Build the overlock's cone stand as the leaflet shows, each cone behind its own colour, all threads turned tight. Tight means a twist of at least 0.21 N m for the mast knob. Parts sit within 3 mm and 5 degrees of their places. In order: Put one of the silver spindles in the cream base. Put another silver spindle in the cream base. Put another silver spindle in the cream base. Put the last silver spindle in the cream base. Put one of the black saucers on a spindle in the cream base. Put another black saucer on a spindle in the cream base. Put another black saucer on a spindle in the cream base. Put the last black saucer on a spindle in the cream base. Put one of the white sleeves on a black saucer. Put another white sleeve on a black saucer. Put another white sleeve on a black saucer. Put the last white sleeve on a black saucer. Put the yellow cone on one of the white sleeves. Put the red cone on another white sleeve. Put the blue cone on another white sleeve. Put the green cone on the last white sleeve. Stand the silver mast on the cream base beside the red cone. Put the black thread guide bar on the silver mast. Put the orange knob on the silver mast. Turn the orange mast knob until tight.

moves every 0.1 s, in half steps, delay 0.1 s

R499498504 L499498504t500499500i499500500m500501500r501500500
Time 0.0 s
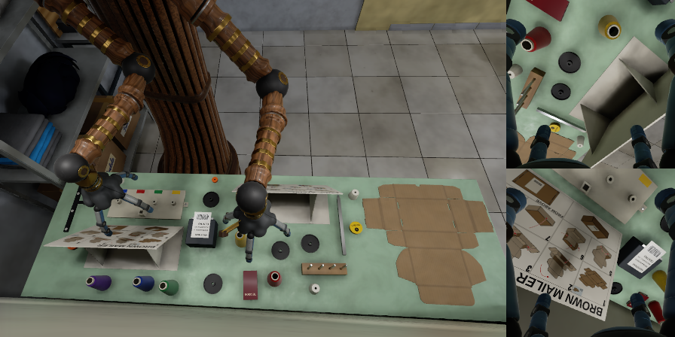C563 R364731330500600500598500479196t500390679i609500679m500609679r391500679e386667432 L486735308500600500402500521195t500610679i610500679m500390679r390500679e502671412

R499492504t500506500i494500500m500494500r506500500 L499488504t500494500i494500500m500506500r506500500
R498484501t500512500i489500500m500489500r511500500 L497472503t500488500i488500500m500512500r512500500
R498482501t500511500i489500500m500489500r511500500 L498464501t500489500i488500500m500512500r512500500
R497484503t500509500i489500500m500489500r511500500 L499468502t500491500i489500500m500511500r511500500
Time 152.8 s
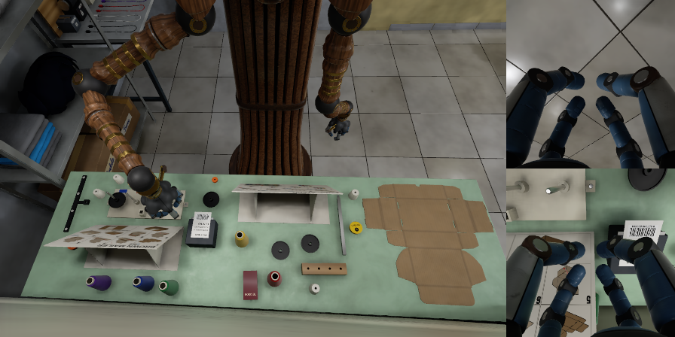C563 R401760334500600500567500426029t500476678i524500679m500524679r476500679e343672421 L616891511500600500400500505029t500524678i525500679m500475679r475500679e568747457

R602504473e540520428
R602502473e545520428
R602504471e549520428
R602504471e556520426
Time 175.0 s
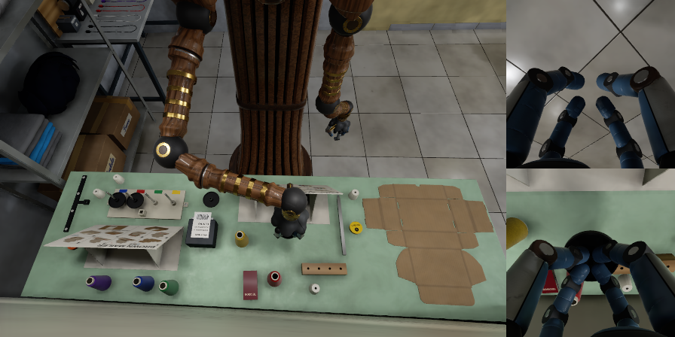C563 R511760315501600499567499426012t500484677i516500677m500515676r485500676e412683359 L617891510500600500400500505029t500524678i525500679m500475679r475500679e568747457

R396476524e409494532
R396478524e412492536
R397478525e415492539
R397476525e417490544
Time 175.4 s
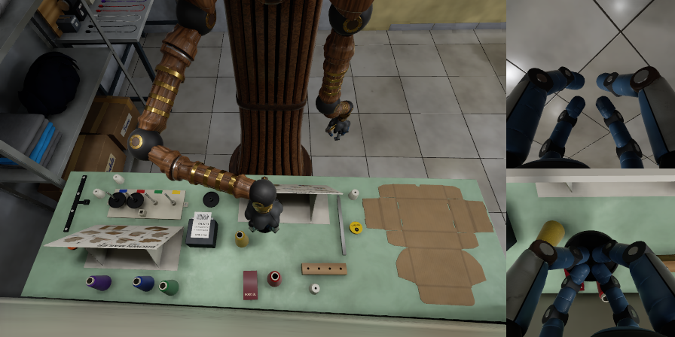C563 R491756320501600499567499426012t500484677i516500677m500515676r485500676e396683365 L617891511500600500400500505029t500524678i525500679m500475679r475500679e569747457

R396476524e418486547
R397478525e421484550
R397478525e424484554
R398480523e429484558
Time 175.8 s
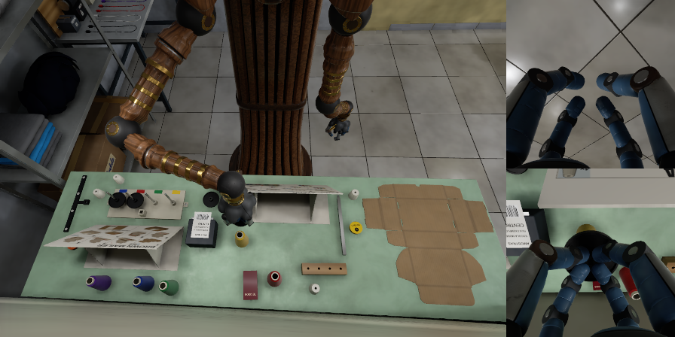C563 R466750325501600499567499426012t500484677i516500677m500515676r485500676e373679380 L617891511500600500400500505029t500524678i525500679m500475679r475500679e569747457

R396488522e431486563
R396496524e433486569
R397504525e439488569
R400508524e444490572
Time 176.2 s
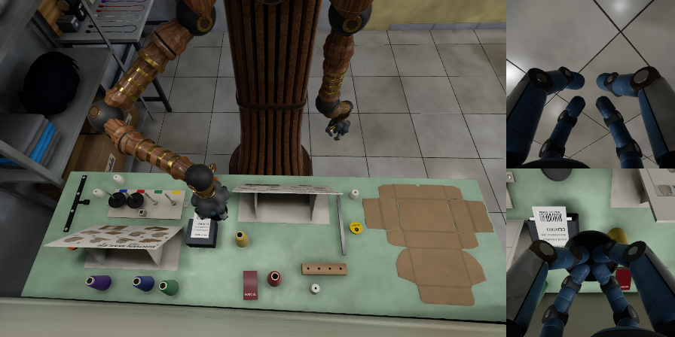C563 R442748330501600499567499426012t500484677i516500677m500515676r485500676e357677395 L617891510500600500400500505029t500524678i525500679m500475679r475500679e568747457

R397510525e450490574
R398510523i469497478m501471480e454488574
R400512524e459488574
R400512524e464488572
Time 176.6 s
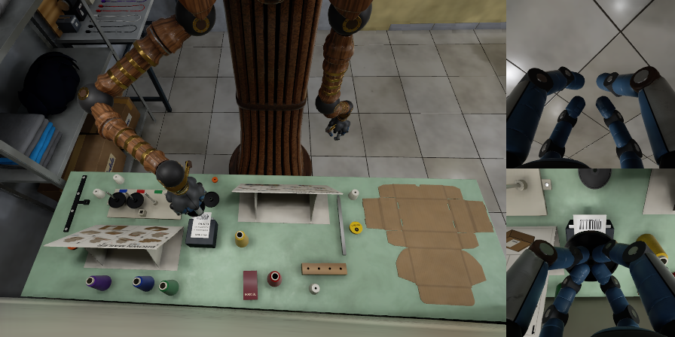C563 R419751335500600500567500426012t500484677i517500677m500515676r485500676e347674413 L617891511500600500400500505029t500524678i525500679m500475679r475500679e569746457

R400510524e467486571
R399512526e472488569
R400512524e475486568
R400510524e479484563
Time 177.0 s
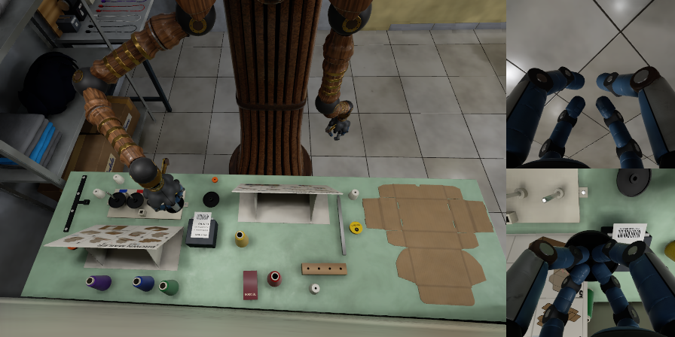C563 R399754340500600500567500426012t500484677i517499677m501515676r485500676e341672425 L616891510500600500400500505029t500524678i525500679m500475679r475500679e568747457

R400510524e482486560
R402512525e487488555
R407510522e489488550
R415508519e490488542
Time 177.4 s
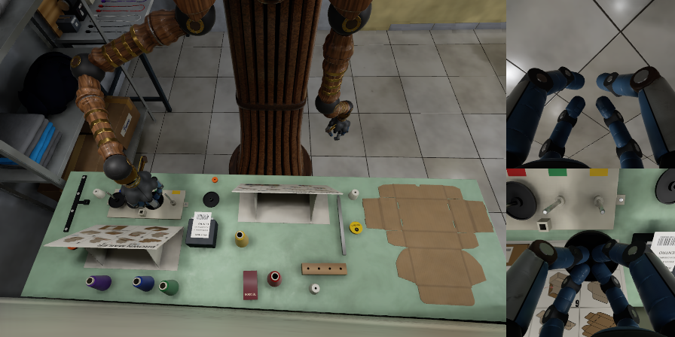C563 R374757345501600500567500426012t500484677i517499677m501515676r485500676e337669442 L617891511500600500400500505029t500524678i525500679m500475679r475500679e569746457

R436506516
R460504511
R482500505
hold
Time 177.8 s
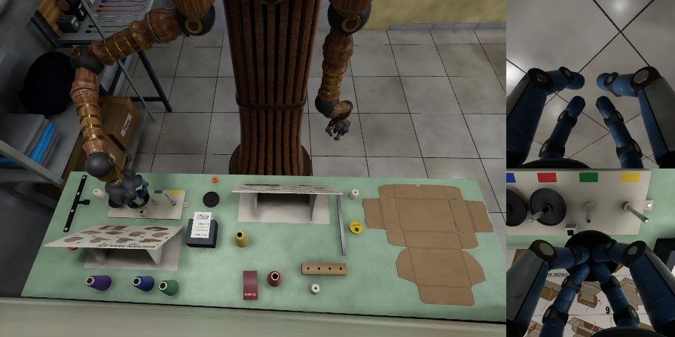C563 R362759348501600500567500426012t500484677i517499677m501515676r485500676e336668446 L616891511500600500400500505029t500524678i525500679m500475679r475500679e568747457

R501496503
hold
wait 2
R505498502
hold
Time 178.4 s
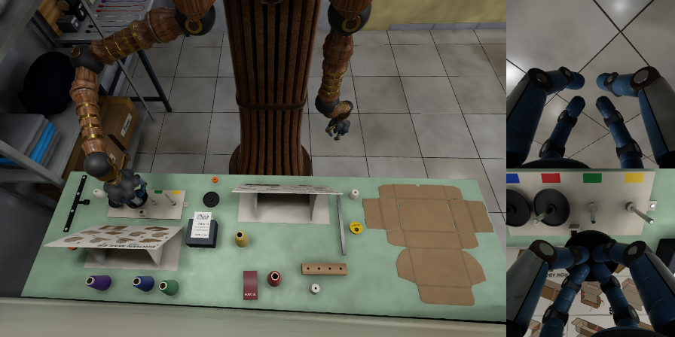C563 R361759348500600500567500426012t500484677i517499677m501515676r485500676e336668447 L616891511500600500400500505029t500524678i525500679m500475679r475500679e568747457

Rr529499480
R504496502
hold
hold
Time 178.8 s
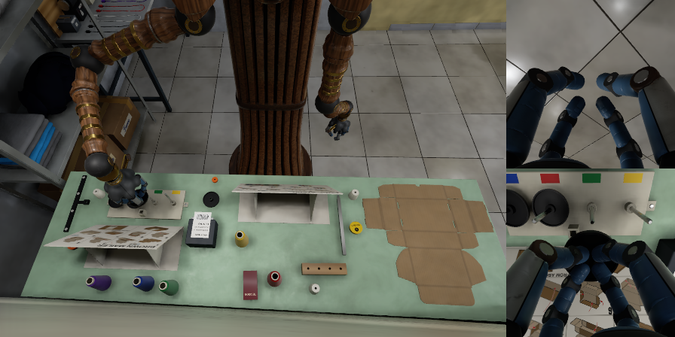C563 R361759348500600500567500426012t500484677i517499677m501515676r485500676e336668447 L616891511500600500400500505029t500524678i525500679m500475679r475500679e568747457

R505506519
R505514537
R507520544
R507524543
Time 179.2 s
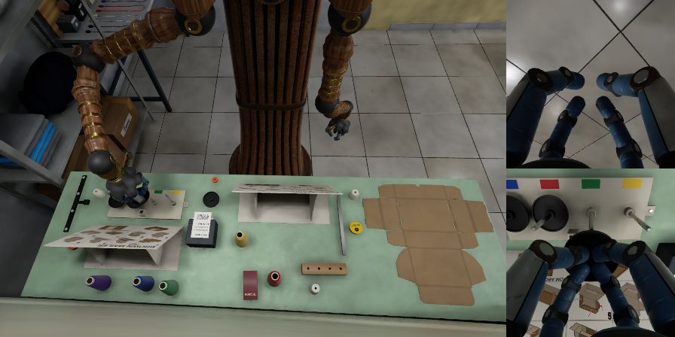C563 R362761352500600500567500426012t500484677i517499677m501515676r485500676e336669450 L616891510500600500400500506029t500524678i525500679m500475679r475500679e568747457

R506526527
R501524512
R503514503
hold
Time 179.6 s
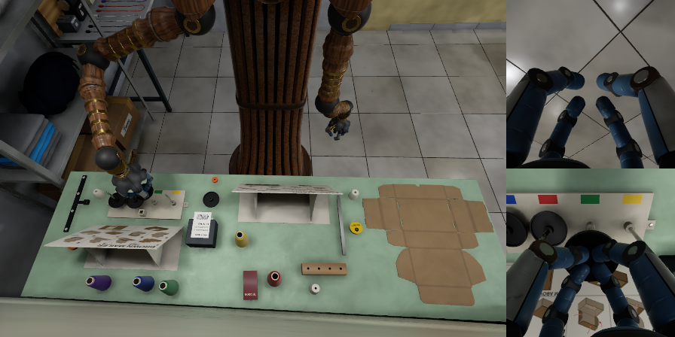C563 R362767358500600500567500426012t500484677i517499677m501515676r485500676e337672455 L616891511500600500400500505029t500524678i525500679m500475679r475500679e568747457

hold
R501498503
hold
hold
R502506501t501521486i468498477m500472481r528499480
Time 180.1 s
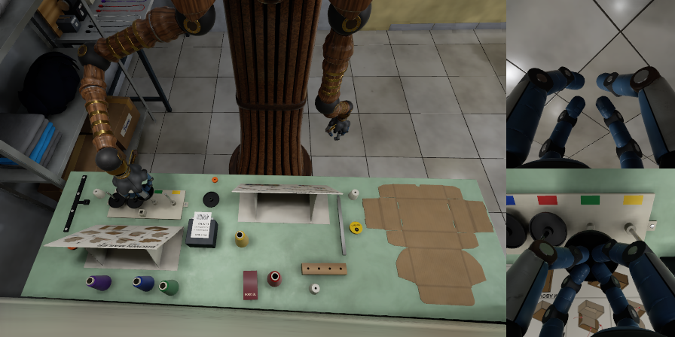C563 R362767358500600500567500426012t500484677i517499677m501515676r485500676e337672455 L616891511500600500400500505029t500524678i525500679m500475679r475500679e568747457

R504518502
R504528502e503508493
R501534503
R499542502
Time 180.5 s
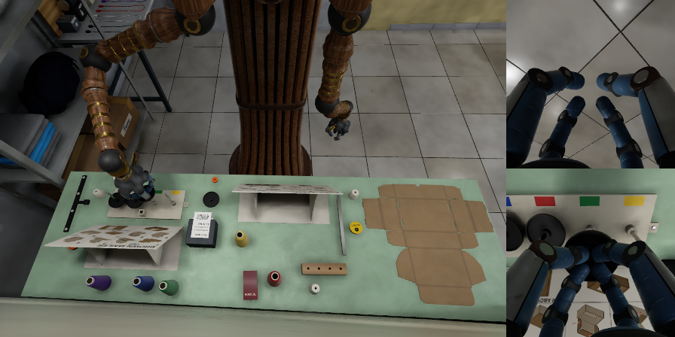C563 R362772358500600500567500426012t500484677i516499677m500515676r485500676e338675454 L616891511500600500400500505029t500524678i525500679m500475679r475500679e568747457

R502552501
R502556501
R504556502
R503550503
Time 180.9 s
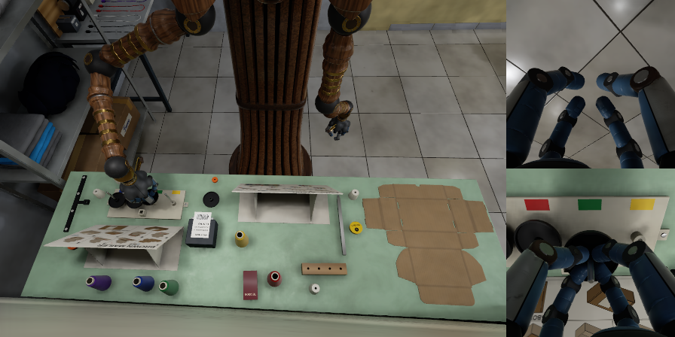C563 R362783358500600500567500426012t500484677i516499677m500515676r485500676e340680453 L616891511500600500400500505029t500524678i525500679m500475679r475500679e568747457

R501542503
R501532503
R502522501
R502510501
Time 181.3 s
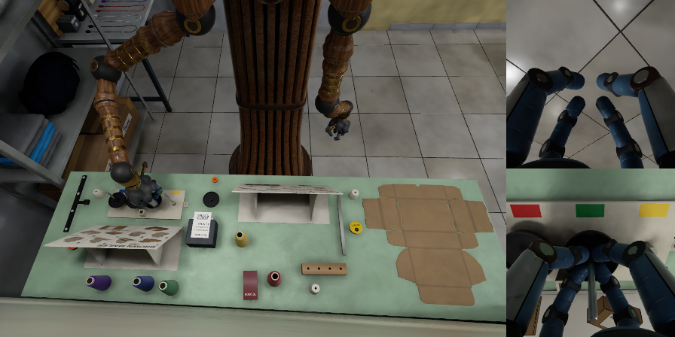C563 R362794358500600500567500426012t500484677i516499677m500515676r485500676e343685452 L616891511500600500400500505029t500524678i525500679m500475679r475500679e568747457

R503504503
hold
hold
R501482503
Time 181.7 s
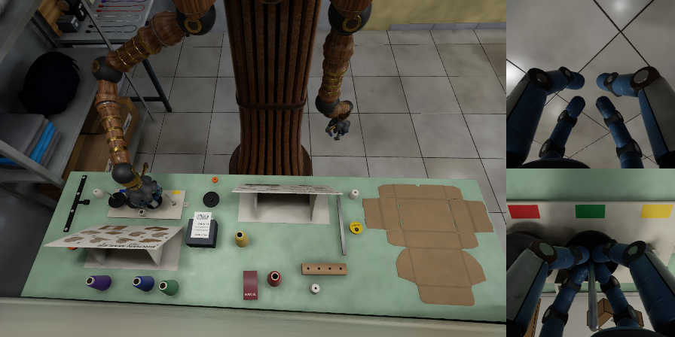C563 R362794358500600500567500426012t500484677i516499677m500515676r485500676e343686452 L617891511500600500400500505029t500524678i525500679m500475679r475500679e568747457

R501458503
R502428501e482460507
R504410502e478450506
R503400499t501521486r528498480
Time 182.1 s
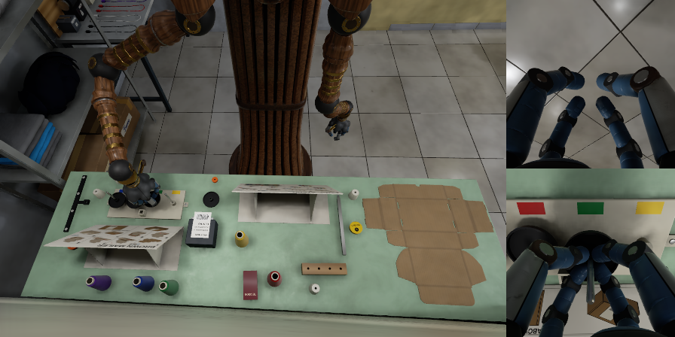C563 R362783358500600500567500426012t500484677i516499677m500515676r485500676e339678454 L616891511500600500400500505029t500524678i525500679m500475679r475500679e569747457

R501402492
R498414475t501521486
R498430460t501521486
R499454458t501521486
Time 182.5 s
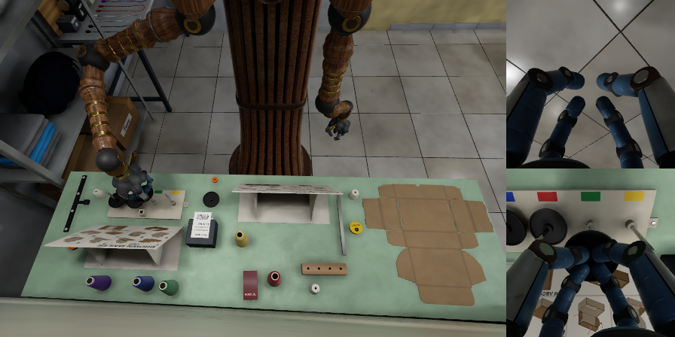C563 R362763354500600500567500426012t500484677i516499677m500515676r485499676e336670451 L616891511500600500400500505029t500524678i525500679m500475679r475500679e569747457

R499476467t501521486
R500490485t501521486
Rt501521486
Rt501521486
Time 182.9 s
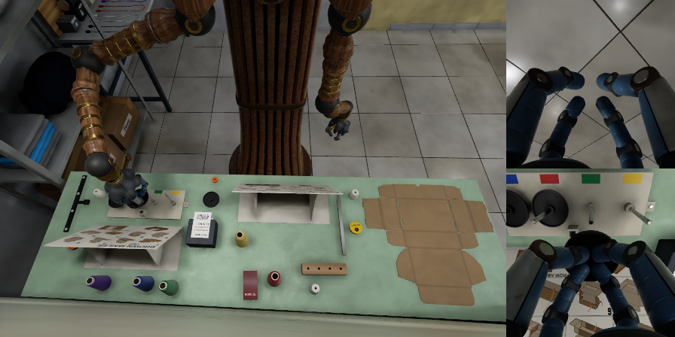C563 R361759348500600500567500426012t500484677i516499677m500515676r485499676e336668447 L616891510500600500400500506029t500524678i525500679m500475679r475500679e569747457

Rt501521486
R503500503t501521486
R505506519t501521486e498498514
R506514536t501521486r528498481e499500528
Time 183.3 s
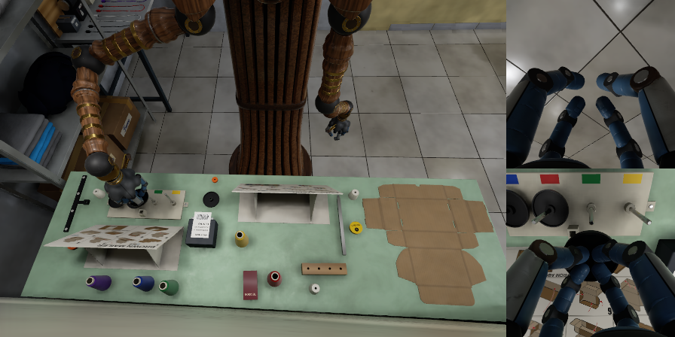C563 R362759349500600500567500426012t500484677i516499677m500515676r485499676e336668448 L617891511500600500400500505029t500524678i525500679m500475679r475500679e568747457

R506522542t501521486
R506526540t501521486
R504526526t501521486
R503524512t501521486
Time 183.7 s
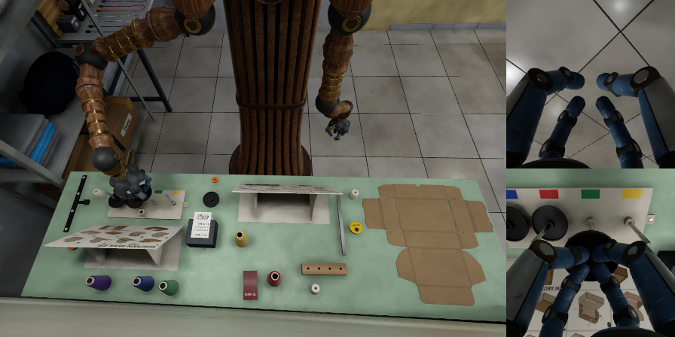C563 R362765357500600500567500426012t500484677i516499677m500515676r485499676e336671455 L617891511500600500400500505029t500524678i525500679m500475679r475500679e569747457

R502514505t501521486
Rt501521486i468498477
Rt501521486
Rt501521486
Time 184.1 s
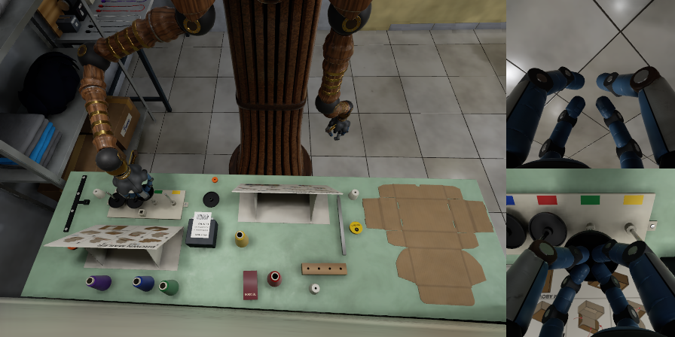C563 R362768358500600500567500426012t500484677i516499677m500515676r485499676e337672455 L616891511500600500400500505029t500524678i525500679m500475679r475500679e569747457

R502500501t501521486
R502510501t501521486
R502522501t501521486
R502538501t501521486
R502550501t501521486
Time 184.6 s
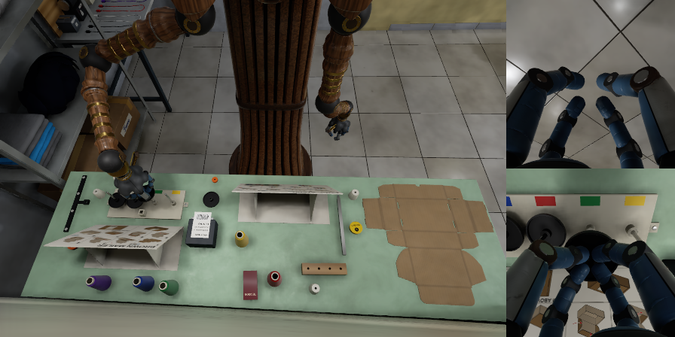C563 R362773358500600500567500426012t500484677i516499677m500515676r485499676e338675455 L617891511500600500400500505029t500524678i525500679m500475679r475500679e569747457

R504558502t501521486
R503564503t501521486
R501564503t501521486e512528492
R501558503t501521486
